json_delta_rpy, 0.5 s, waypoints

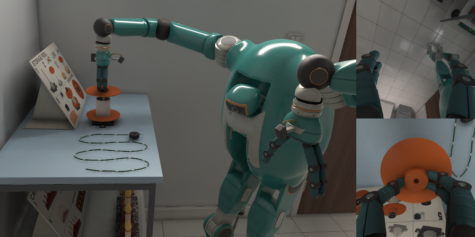R 460 -468 156, 0 0 -100, 41 91 0, 37, tips 0 -27 144, 12 28 146, -12 27 146. L 315 364 186, 0 0 -100, 0 -100 0, 126, tips 0 75 145, 12 -74 147, -12 -74 147. Base. Camera 897 756 554, -52 -77 -37, -85 52 9

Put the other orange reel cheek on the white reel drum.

{"right": {"position": {"x": -0.1, "y": -0.4, "z": -12.7}, "grip": 0.18, "thumb": {"thumb_x": 0.0, "thumb_y": 25.8, "thumb_z": -9.9}, "index": {"index_x": 0.0, "index_y": -21.6, "index_z": -6.3}, "middle": {"middle_x": 0.0, "middle_y": -20.6, "middle_z": -6.1}}, "left": {"position": {"x": 0.1, "y": 0.0, "z": -0.1}}, "base": {"forward": 0.1, "left": -0.1, "turn_left": 0.0}}
